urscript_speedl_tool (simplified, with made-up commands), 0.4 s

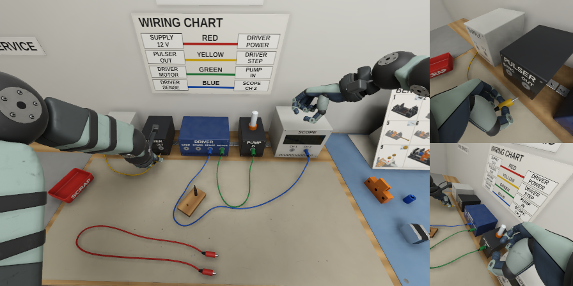R 232 313 407, -39 90 -19, -43 0 90, 12, tips 14 22 91, 14 57 92, 5 37 62, -9 34 55. L -212 533 435, 45 80 40, 89 -37 -25, 2, tips 14 -27 90, 16 -46 92, 5 -37 53, -8 -36 47. Base. Head 0 45. Camera 569, 0 71 70, 100 0 0

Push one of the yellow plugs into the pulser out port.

right: speedl(in_tool([0.000, 0.000, 0.000, 0.00, 0.00, 0.00]), a=5)
right: rq_move(219)
right: set_thumb([0.000, 0.000, 0.000])
right: set_index([0.000, 0.000, 0.000])
right: set_middle([0.000, 0.000, 0.000])
right: set_ring([0.000, 0.000, 0.000])
left: speedl(in_tool([0.023, -0.012, 0.009, 0.00, 0.00, 0.00]), a=5)
left: rq_move(255)
left: set_thumb([0.000, 0.000, 0.000])
left: set_index([0.000, 0.000, 0.000])
left: set_middle([0.000, 0.000, 0.000])
left: set_ring([0.000, 0.000, 0.000])
set_base([0.000, 0.000, 0.000])
set_head([0.00, 0.00])
